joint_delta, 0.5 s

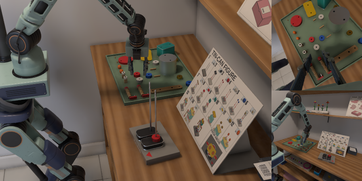R joints 26 32 20 112 16 39 -96, 493 17 94, 6 34 -94, 97 -26 -3, 45. Torso joints 345. Base. Camera 222 -1551 1012, 14 83 -54, 98 -18 -4

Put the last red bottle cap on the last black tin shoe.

R488564574491528452444500 B500500500
